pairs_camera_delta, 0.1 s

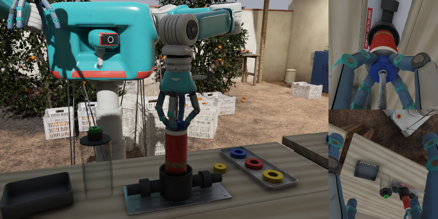R -389 -250 782, 0 96 27, 100 1 -5, 126, tips 0 -73 123, 72 0 123, 0 72 123, -72 0 123. L 31 32 631, 0 97 26, 95 9 -31, 29, tips 0 20 122, 20 0 122, 0 -22 122, -21 0 122. Base. Camera 386, 0 -97 -26

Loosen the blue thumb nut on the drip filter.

R: position x=+0 y=+0 z=+0 | L: position x=-2 y=-2 z=+1 rotation rx=+0.0 ry=-26.8 rz=-6.5 grip=-15 thumb thumb_x=+0 thumb_y=-32 thumb_z=-23 index index_x=-43 index_y=+0 index_z=-38 middle middle_x=+0 middle_y=+43 middle_z=-37 ring ring_x=+41 ring_y=+0 ring_z=-34 | base forward=+0 left=+0 turn_left=+0.0
